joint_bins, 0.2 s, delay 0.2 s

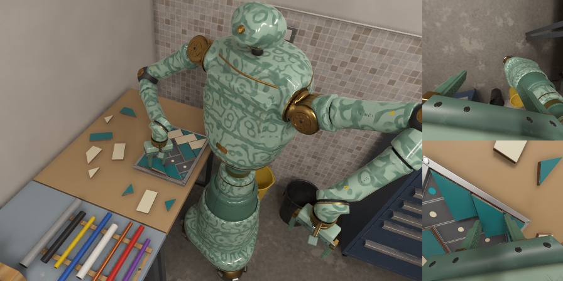R joints 33 51 -71 123 68 -103 30, 305 -223 844, 11 -6 -99, 94 -32 12, 49. L joints 1 126 -46 138 93 -37 46, 212 441 997, 0 0 -100, -1 -100 0, 110. Torso joints 407. Base. Camera 771 495 1808, -54 -48 -69, -72 69 8

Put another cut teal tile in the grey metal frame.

128 127 128 125 127 130 126 149 128 128 128 128 128 128 128 255 128 128 128 128
